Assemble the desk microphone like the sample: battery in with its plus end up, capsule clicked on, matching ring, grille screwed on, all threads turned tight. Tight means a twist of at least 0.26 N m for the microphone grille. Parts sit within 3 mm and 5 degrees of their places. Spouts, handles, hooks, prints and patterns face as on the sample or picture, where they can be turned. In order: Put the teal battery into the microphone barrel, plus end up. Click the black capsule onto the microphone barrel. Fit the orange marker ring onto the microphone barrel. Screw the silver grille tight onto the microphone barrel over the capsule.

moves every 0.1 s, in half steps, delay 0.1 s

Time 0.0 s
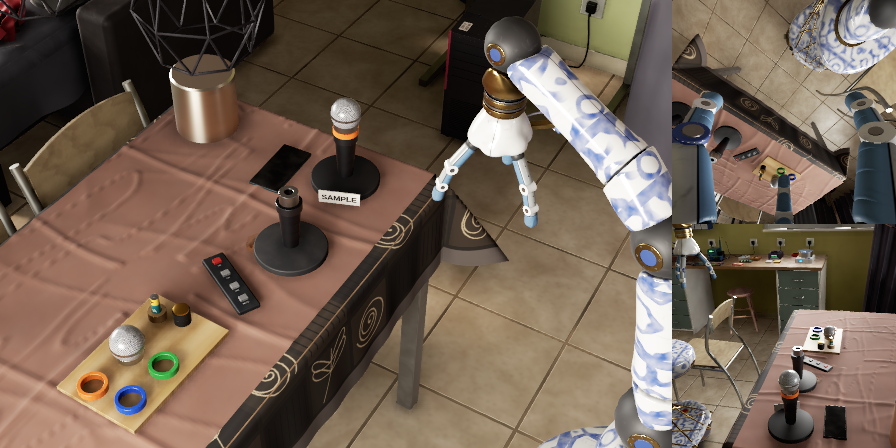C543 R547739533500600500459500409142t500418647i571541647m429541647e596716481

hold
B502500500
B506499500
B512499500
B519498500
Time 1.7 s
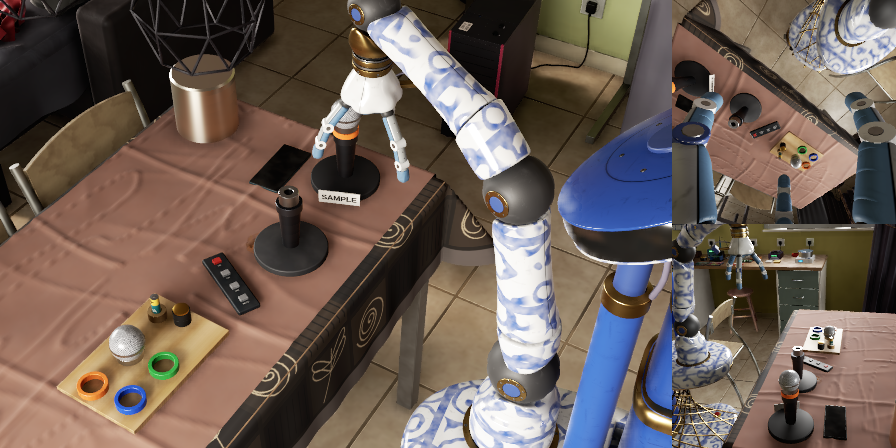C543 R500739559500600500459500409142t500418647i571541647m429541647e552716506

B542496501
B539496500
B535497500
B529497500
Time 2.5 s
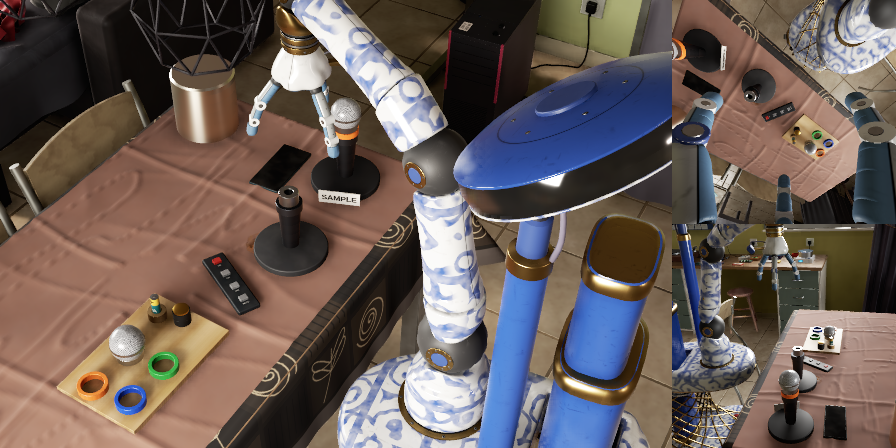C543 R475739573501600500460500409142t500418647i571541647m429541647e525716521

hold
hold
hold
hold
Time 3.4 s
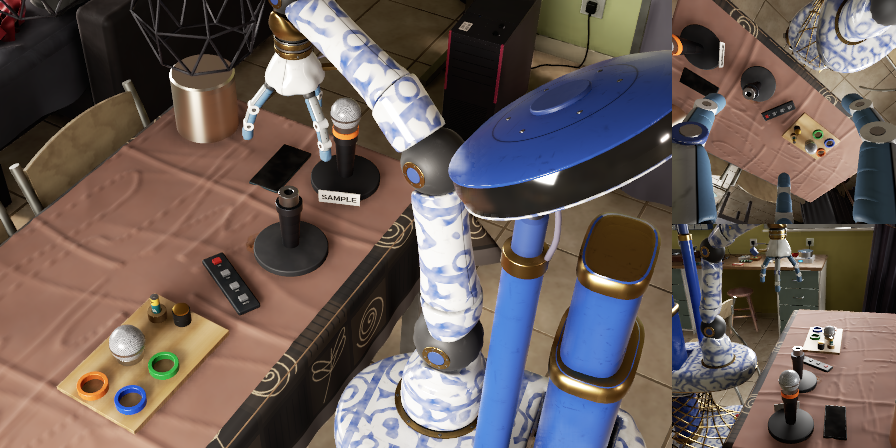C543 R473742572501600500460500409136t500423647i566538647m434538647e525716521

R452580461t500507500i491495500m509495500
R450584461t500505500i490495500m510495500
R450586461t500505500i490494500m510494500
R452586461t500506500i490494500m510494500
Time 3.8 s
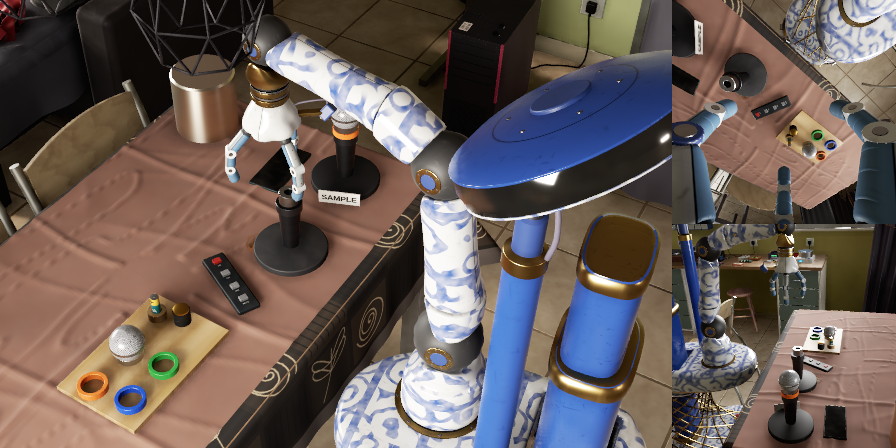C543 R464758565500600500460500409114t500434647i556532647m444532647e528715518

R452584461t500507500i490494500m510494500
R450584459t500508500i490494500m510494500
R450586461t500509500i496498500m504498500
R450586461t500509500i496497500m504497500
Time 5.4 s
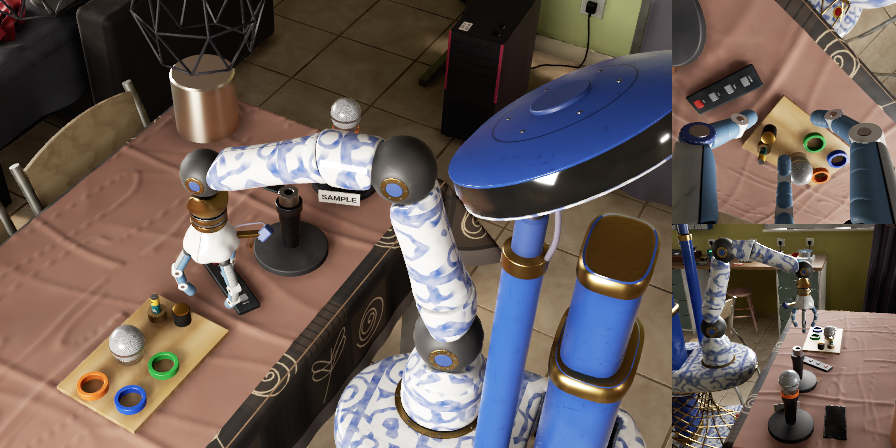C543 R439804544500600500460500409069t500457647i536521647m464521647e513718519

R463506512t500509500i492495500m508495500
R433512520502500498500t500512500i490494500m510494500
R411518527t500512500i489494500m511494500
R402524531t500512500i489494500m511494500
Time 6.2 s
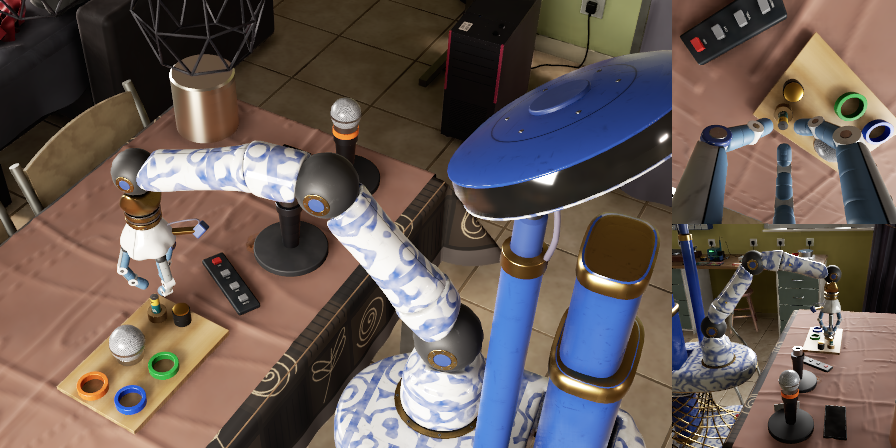C543 R410810553501600500459501409020t500481644i515509643m485509643e486731527

Rt500495503i506503504m494503504
R500498500t500497502
hold
hold
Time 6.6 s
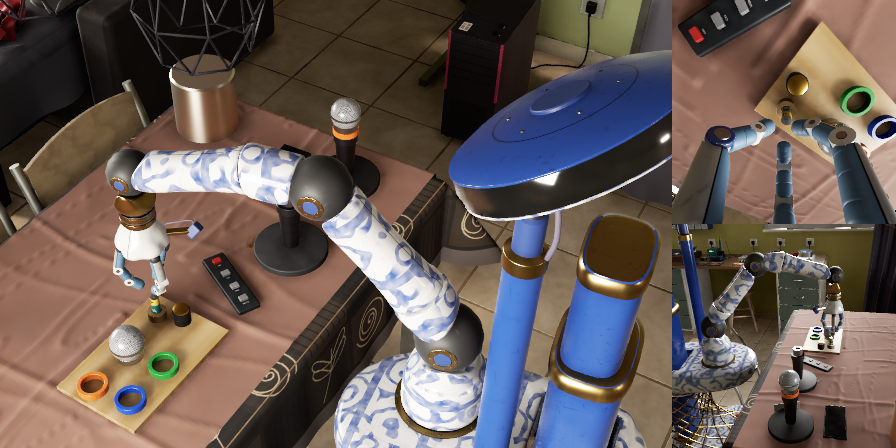C543 R408811554500600500459500409024t500479646i517510646m483510646e484733528

hold
R502510498500506502500t500499500i501501500
R504522496500510502500
R502530496500510500500
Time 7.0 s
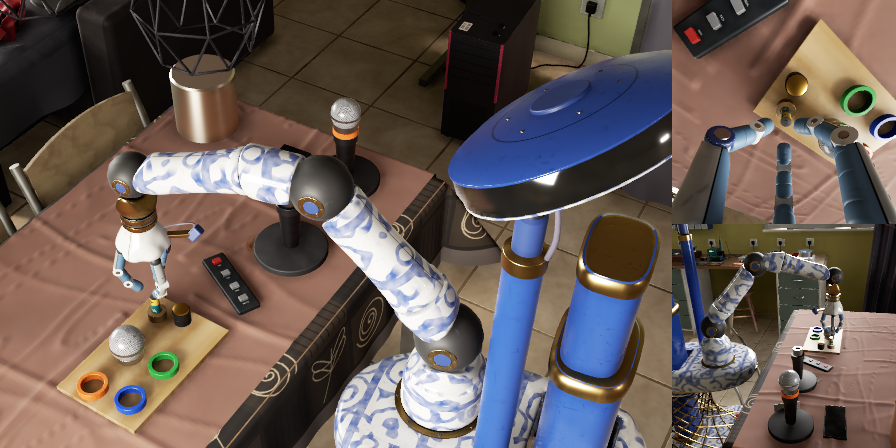C543 R408813553500600500457500410028t500478647i519511646m481511646e484733528

R502536498500510500500
R500530500500506500500
R500518500
R500508500
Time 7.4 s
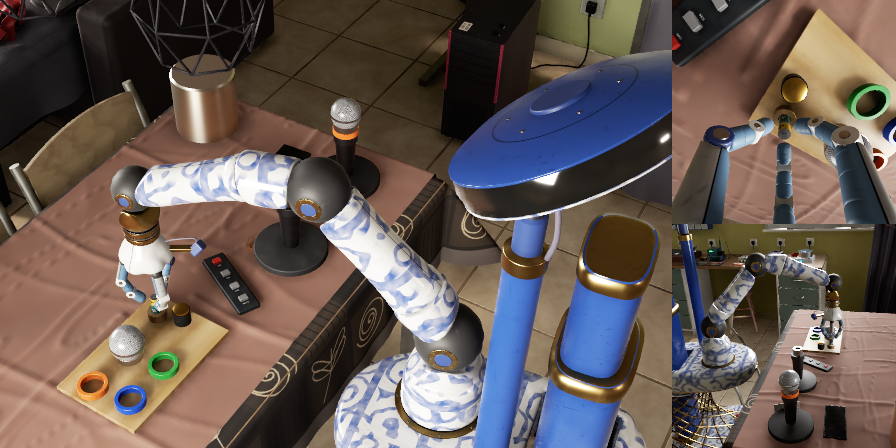C543 R409819553500600500452500412029t500477647i519511646m481511646e483734527

hold
hold
R500500500500502500500t500506500i496498500m504498500
Rt500511500i491495500m508495500
Rt500504498i496497498m504498498
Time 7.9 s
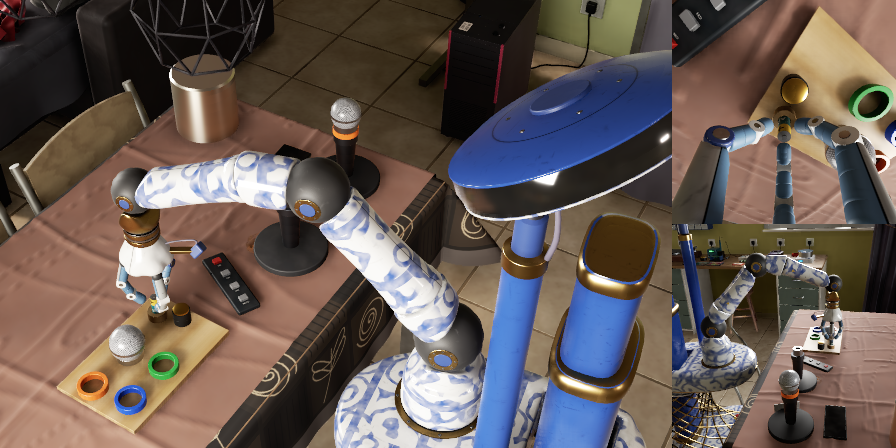C543 R409820553500600500451500413027t500478647i519511646m482510646e483734527

Rt500501500i499499500m501500500
Rt500503500i497498500m503498500
Rt500503501i498499501m502499501
Rt500504500i497498500m503498500
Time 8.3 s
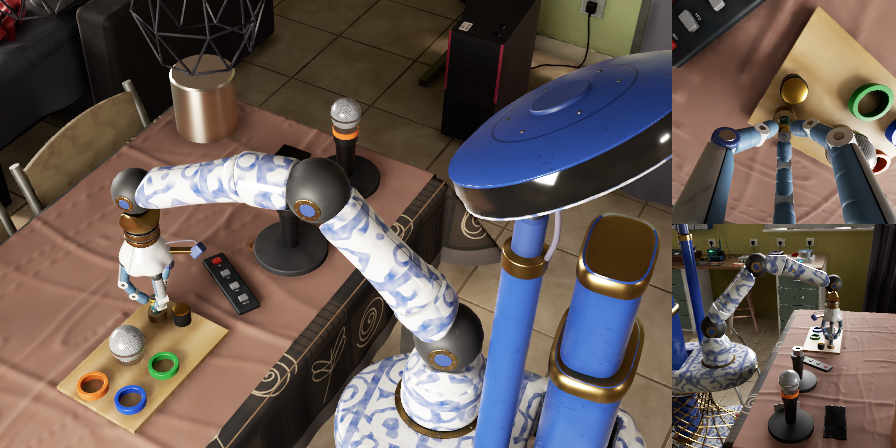C543 R409820553500600500451500413016t500484646i514508646m486508646e483734527

Rt500503498i496498498m504498498
R500498500t500509496i489494494m511494494
R500486500t500514492i483490489m517490489
R502472502i482490488m517490488
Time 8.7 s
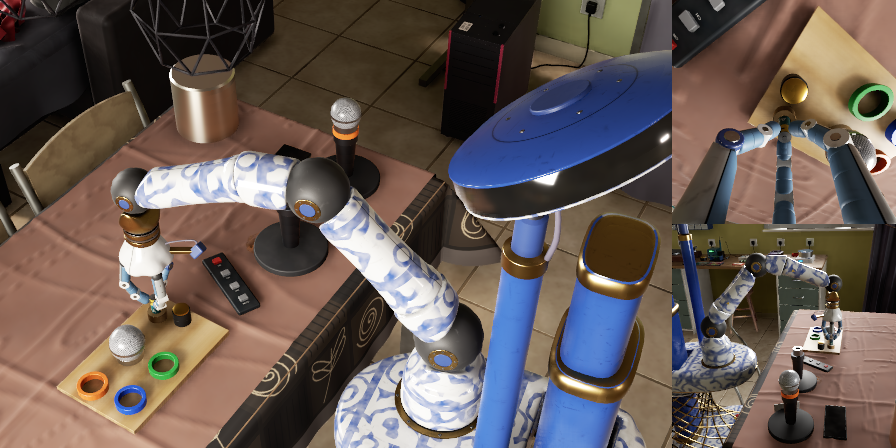C543 R409820553500600500451500413012t500487646i512507646m488507646e483734527

R510454507i483490489m517490489
R521440517
R542430530m516491490
R556428543
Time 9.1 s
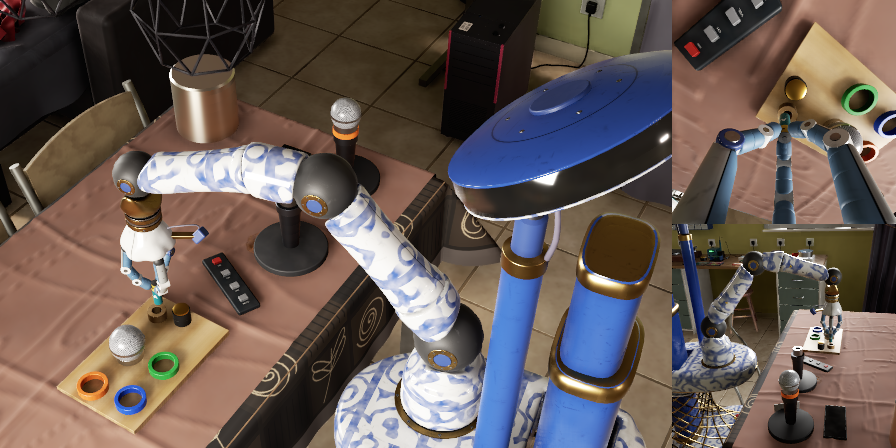C543 R411811555500600500451500413010t500488646i512507646m489506645e487731527

R567432550
R571438554
R573442556
R575446556
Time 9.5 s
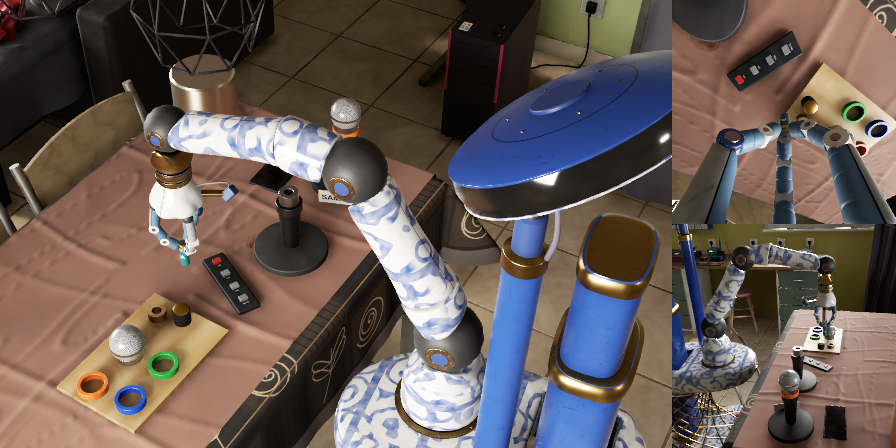C543 R425795566499600500451500413010t500488646i512507646m489506645e498725529

R575450556
R577452558
R579456560
R580460562
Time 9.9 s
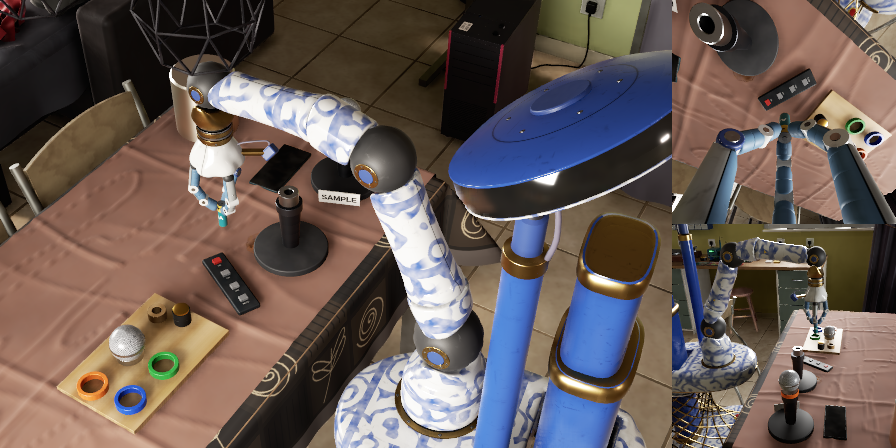C543 R442784578499600500451500413010t500488646i512507646m489506645e508721529

R582466564
R582472562
R573484556
R561494547
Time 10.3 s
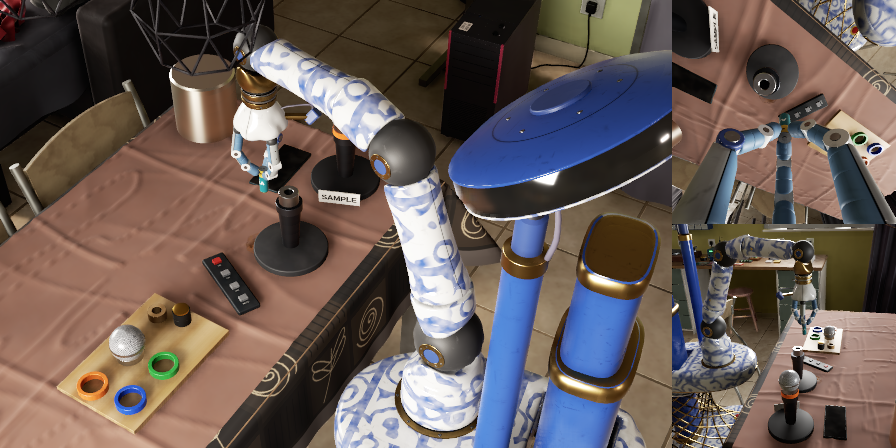C543 R460776592499600500451500413010t500488646i512507646m489506645e514719531

R535508526
R513516509
R502512502
R500504500
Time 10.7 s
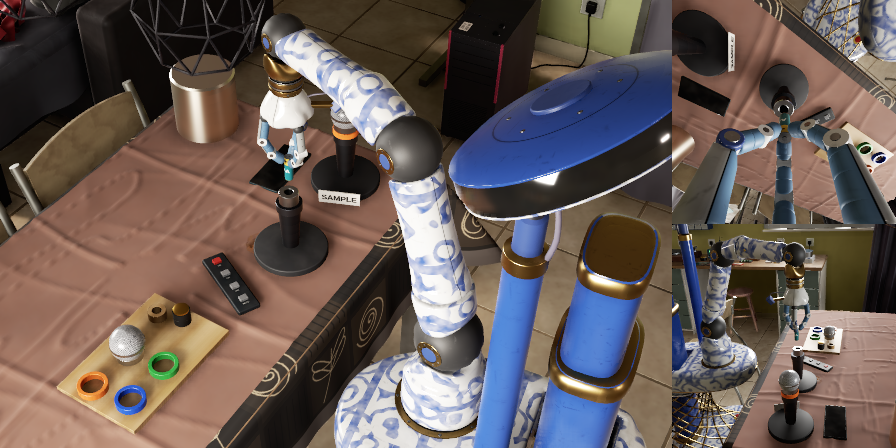C543 R468777599500600500451500413010t500488646i512507646m489506645e516719532

hold
hold
hold
R498512500
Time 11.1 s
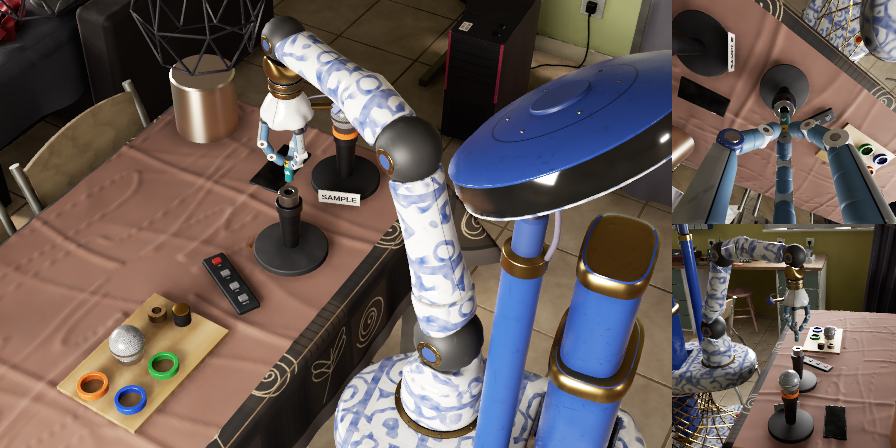C543 R468778599500600500451500413010t500488646i512507646m489506645e516719532

R494526502
R494532502
R498534500
R500536500
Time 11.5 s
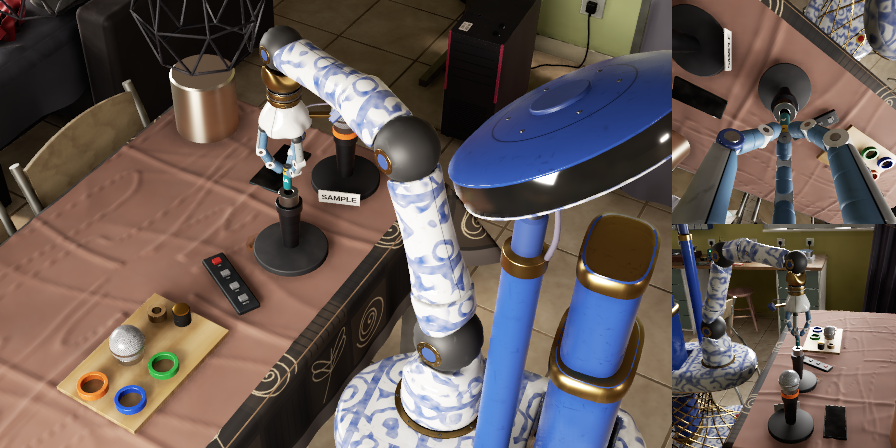C543 R467784599500600500451500413010t500488646i512507646m489506645e516719533

R500536500
R500536500
R500532500
R500526500
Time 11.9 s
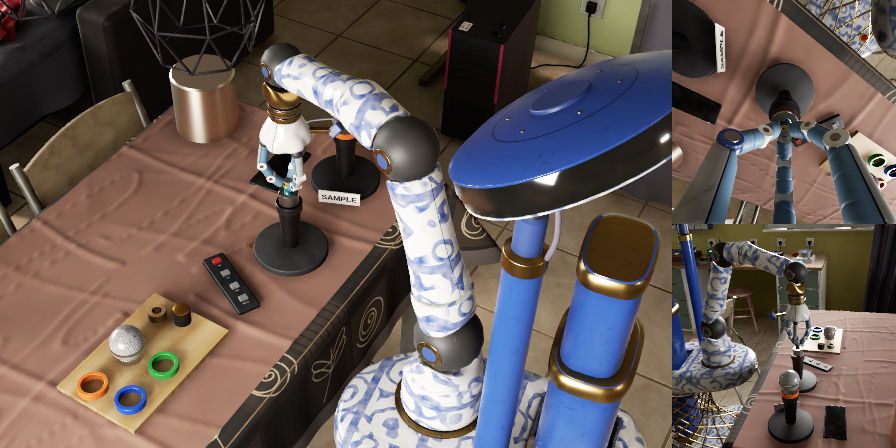C543 R467792599500600500451500413010t500488646i512507646m489506645e515720533

R500518500
R500510500
hold
hold
R500502500498502500500t500506497i491494495m509496495
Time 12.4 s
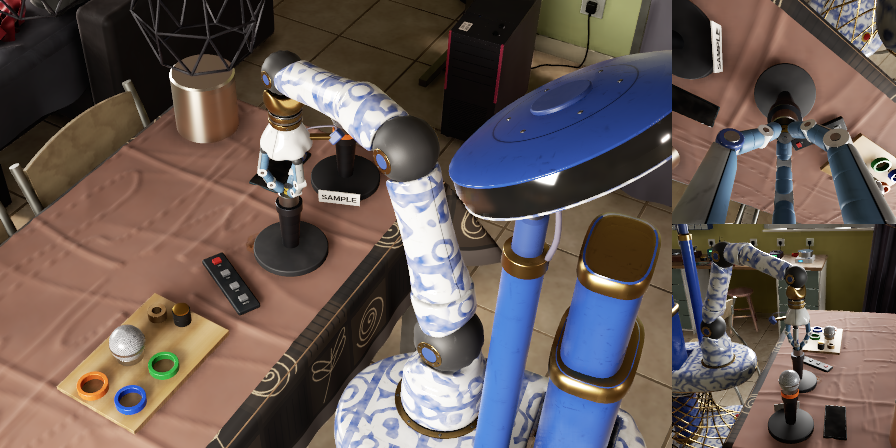C543 R468795599500600501451500413010t500488645i512507645m489506645e515720533

R500500500t500501500i499500500m501500500
R500498500500502500500t500499500i501501500m499500500
R500496500t500498500i501501500m499500500
R500484500t500498499i501501499m499501499
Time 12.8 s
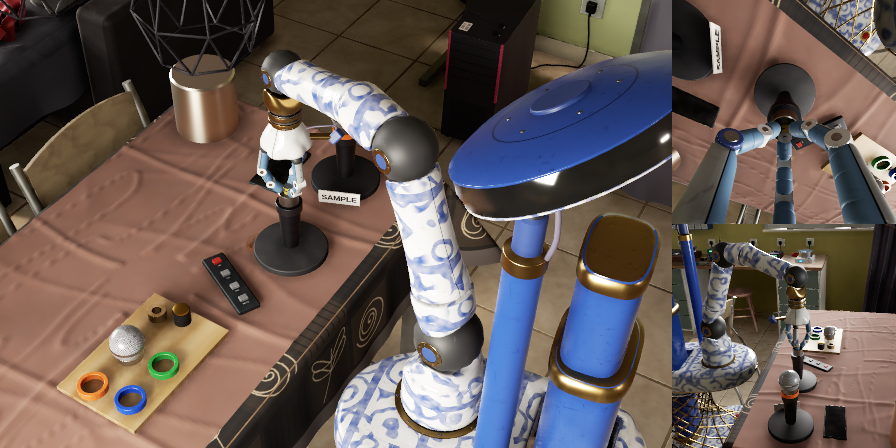C543 R468794599500600500450500413013t500486646i513508646m487507646e515720533

R494468494500496500500t500498499i502501499m498501499
R472460471500488500500t500491500i508504500m492505500
R451462449500480500500t500485501i513507501m487507501
R436484433500476500500t500485501m488507501
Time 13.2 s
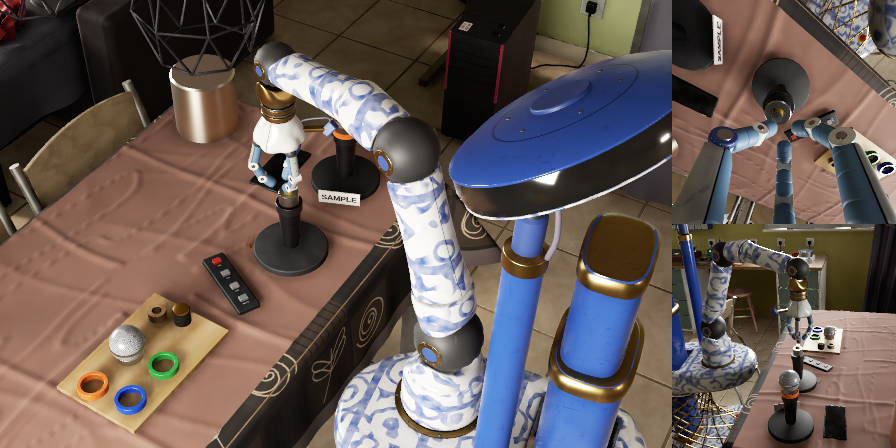C543 R463788595500600500455500411024t500480646i517510645m483510645e515719532

R428512430500474500500t500491501
R426530428498470500500
R428538428498470500500e471506488
R430544430500470500500
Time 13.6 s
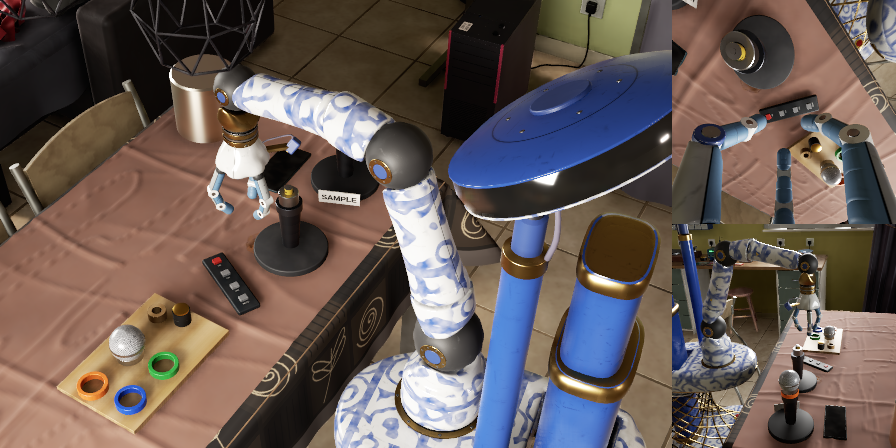C543 R448791579500600500475500403046t500468647i527515646m473515646e512719529

R432546432500468500500
R432546432500468502500
R432548432500470502500
R434548434498474500500
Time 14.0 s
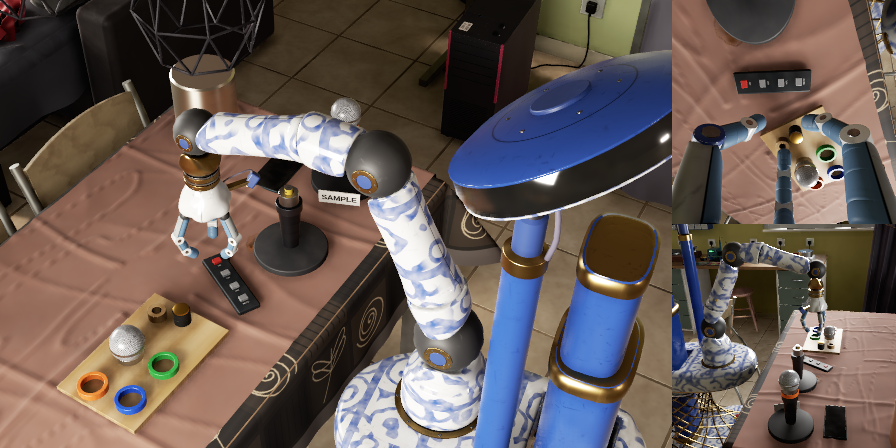C543 R433801563500600501499501400047t500468647i527515646m473516646e505722527

R439546439498476500500
R453534453500482502500
R472520469500488502500
R487508487500494502500
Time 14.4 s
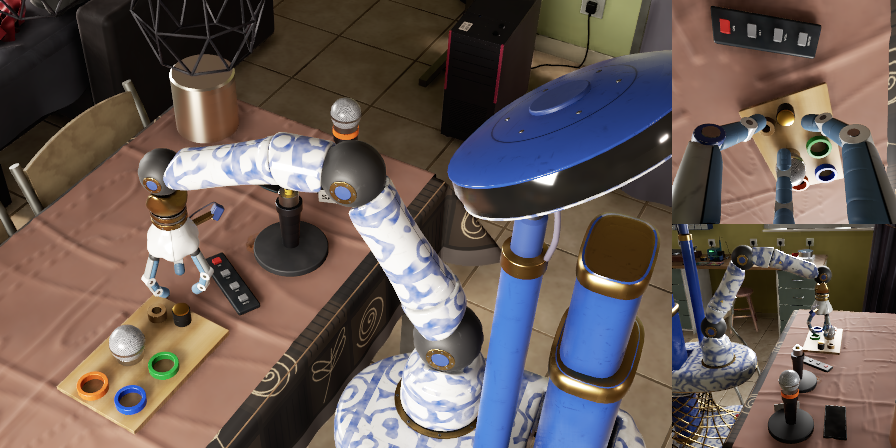C543 R421810551501600500515500401047t500468647i527515646m473516646e496726526

hold
R500498500
hold
hold
R502510500
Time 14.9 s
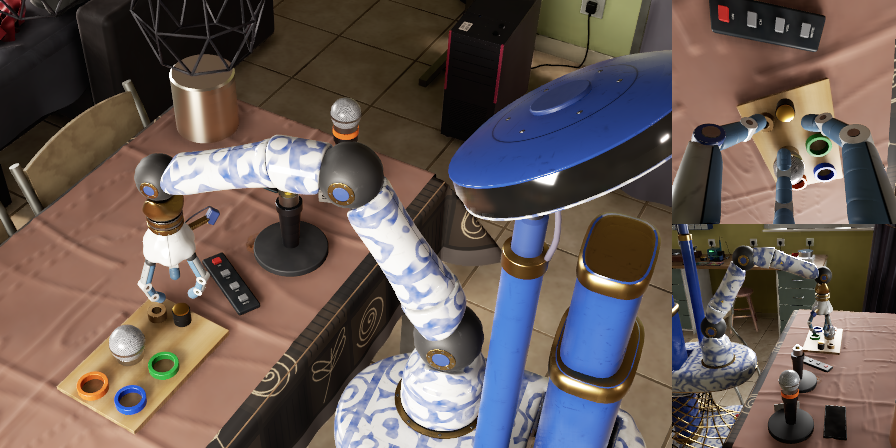C543 R420811550500600500517500401047t500468647i527515646m473516646e495726526

R502524500
R500540500
R500550500
R500550500
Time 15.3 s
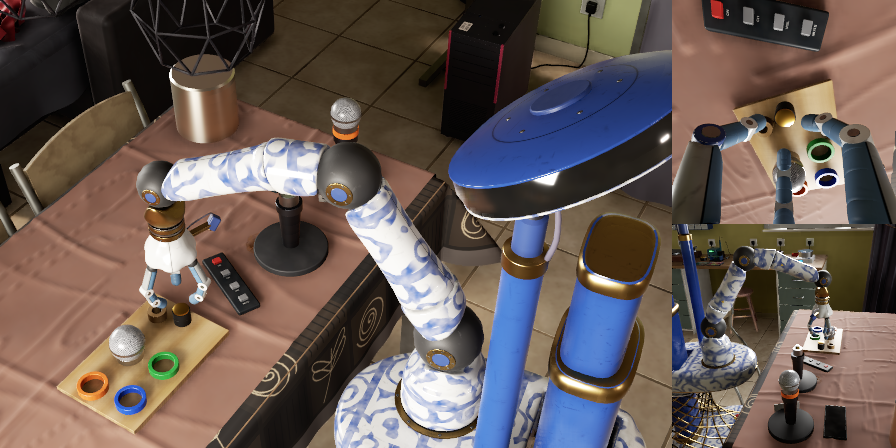C543 R420816550500600500517500401047t500468647i527515646m473516646e494727527

R500542500
R500532500
R500520500
hold
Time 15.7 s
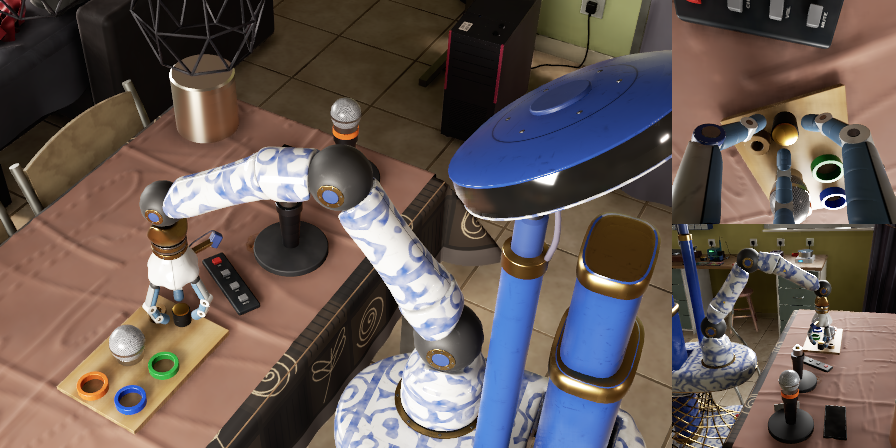C543 R420825550500600500517500401047t500468647i527515646m473516646e491729528

hold
hold
Rt500506500i496498500m504498500
hold
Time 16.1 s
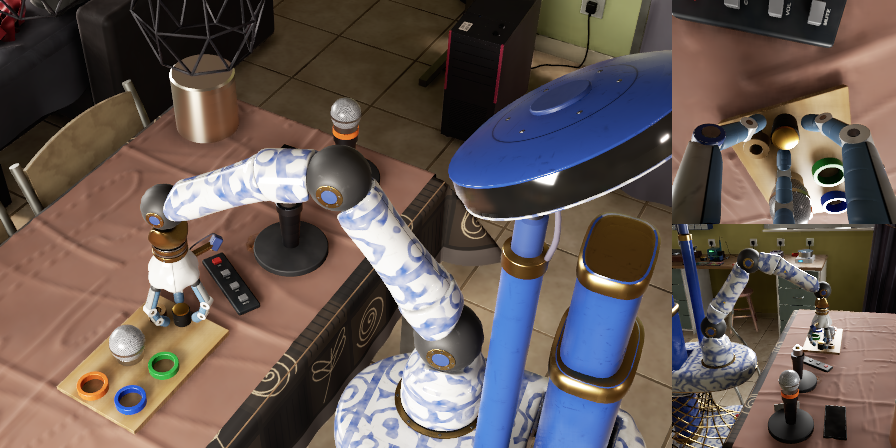C543 R420826550500600500517500401046t500468647i527515646m473516646e491729528

R500500500500502500500t500506500i496498500
Rt500506500i496498500m504498500
Rt500505500i496498500m504498500
Rt500506500i496498500m504498500
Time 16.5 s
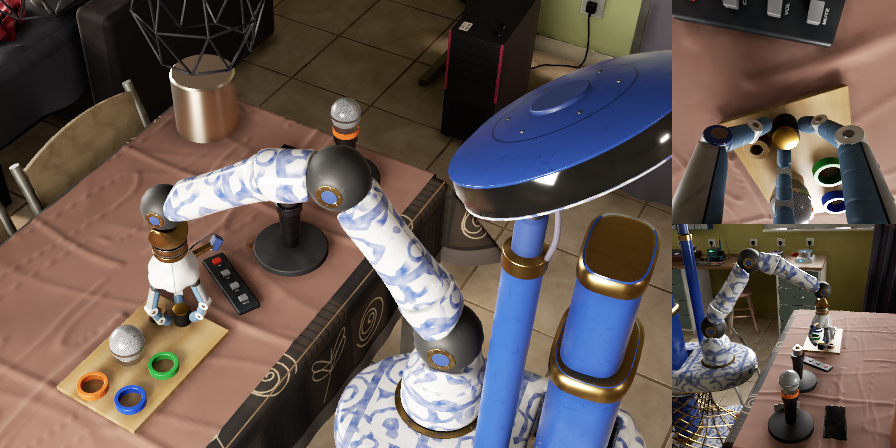C543 R420826550500600500516500401034t500477647i522513646m478513646e491729528

Rt500506500i499499500m504498500
Rt500500499i501500500m504498500
R500496500t500502499i498498499m501499500
R502482502500502500500t500515493i481488491m515490492
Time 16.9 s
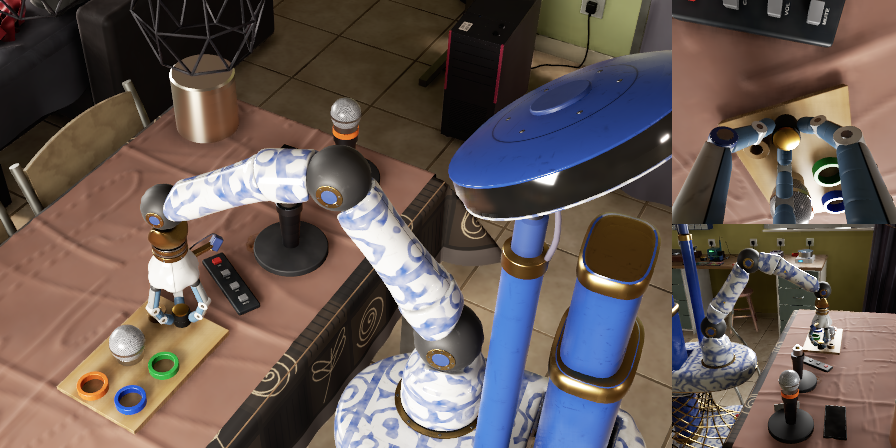C543 R420826550500600500516500401030t500479647i522513647m481512647e491729528

R506464506500504500500t500525487i470482481m526484482
R523442521500506500500t500526486i469482480m528483480
R538424538500508500500
R551420551498512500500t500525485i469481478m529483480
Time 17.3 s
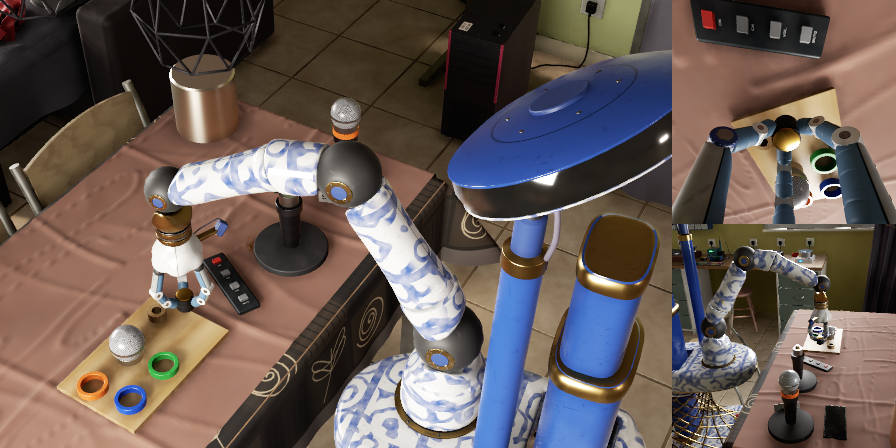C543 R422819552500600500513500401025t500481646i519512646m482511645e495726527

R555426557498514500500t500528483i466479474m532481476
R557430561500512498500t500531480i463477470m535480472
R562432563500512498500t500532479i461476467m536479469
R564438565500514498500
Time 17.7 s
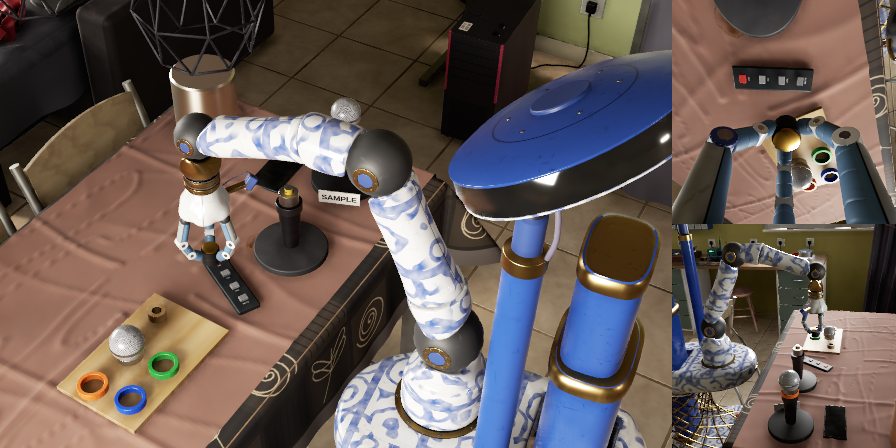C543 R434802565499600500504500400025t500482646i519512646m482511645e505722528

R566440564500514498500m536479470
R566444566500514498500
R566448568500514500500
R570454572502512500500
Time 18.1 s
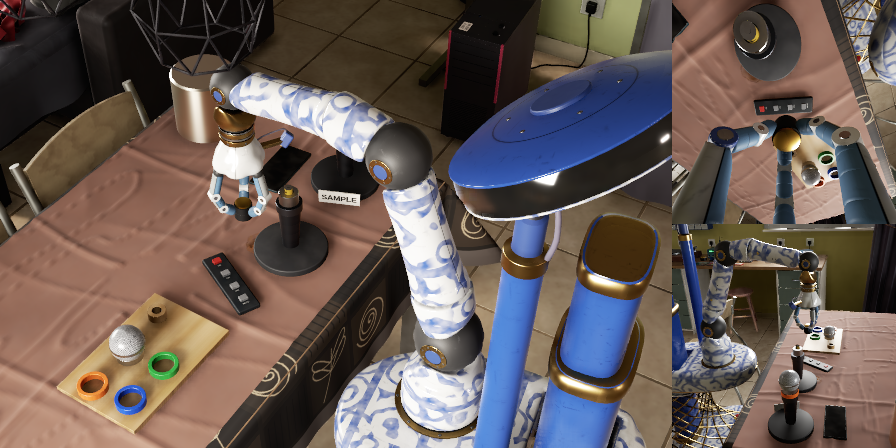C543 R450787581500600499492499400025t500482646i519512646m483511645e512720529

R572462572502512498500
R564476565500510498500t500529482i463477471m534480474
R553490555500508498500t500530481i463477469m535480472
R532506534500506500500i463477470m534480473
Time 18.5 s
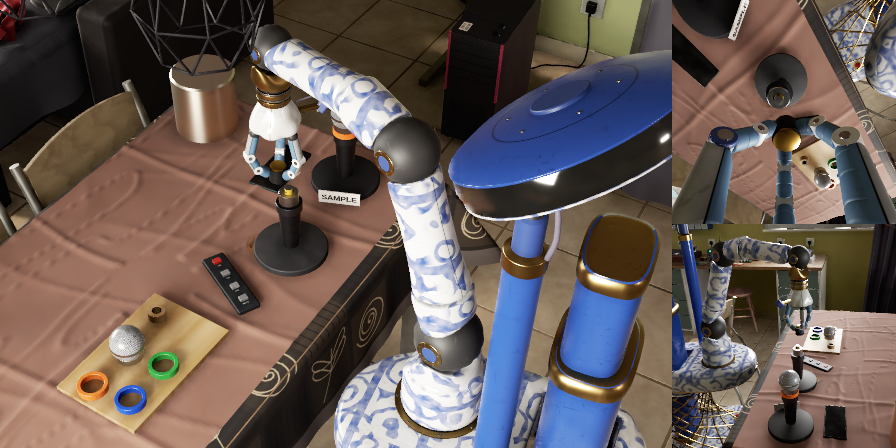C543 R465780596500600500484500401025t500482646i519512646m483511645e516719532

R513516513t500524487i469480478m528484481
R500512502t500523488i470481480m527484483
R498504498502500498500
hold
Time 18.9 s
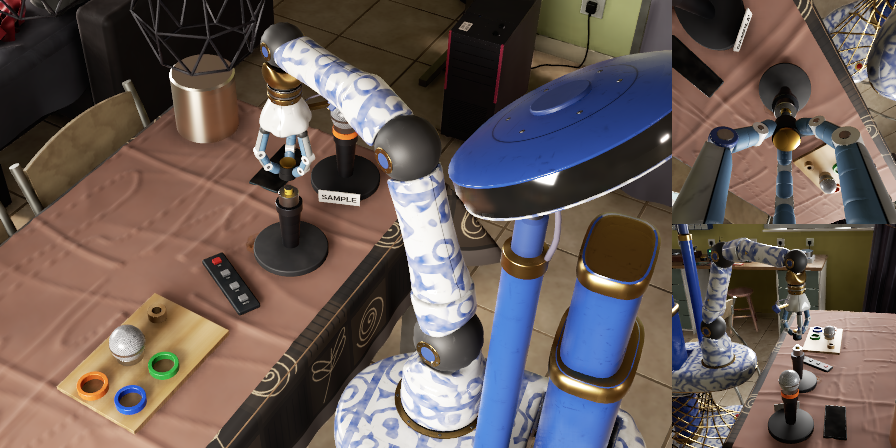C543 R467782599500600500482500402025t500482646i520512646m483511645e516720533

hold
hold
R500510500
R502520502
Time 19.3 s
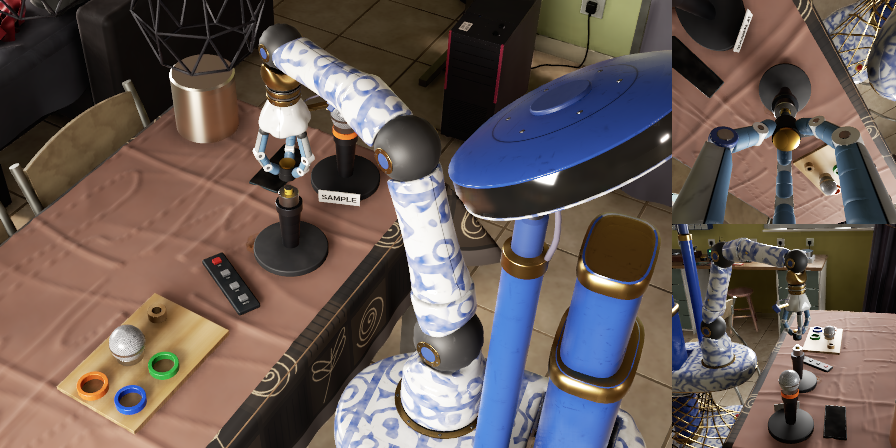C543 R467782599500600500482500402025t500482646i520512646m483511645e516720533

R500528502
R500530500
R500530500
R500526500
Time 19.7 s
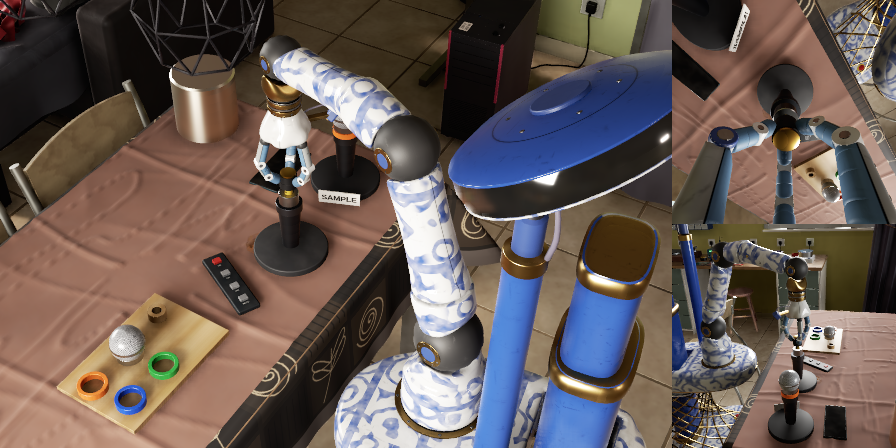C543 R468789599500600500482500402025t500482646i520512646m483511645e516720533

R500520500
R500518500
R500522500t500525486i469481478m529484480
R500528500t500528483i466480475m532481476
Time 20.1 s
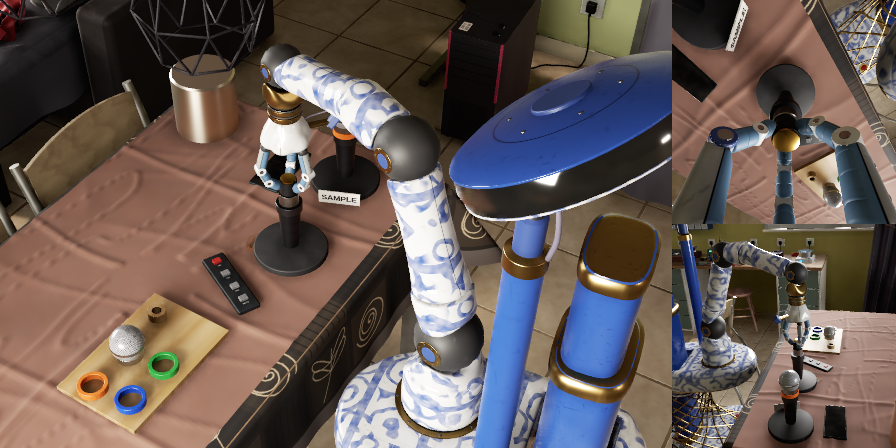C543 R468792599500600501482501402025t500482646i519512646m482511645e515720534

R500534500t500531480i463478471m535479472
R500536500t500532479i462477470m536479471
R500536500
hold
hold
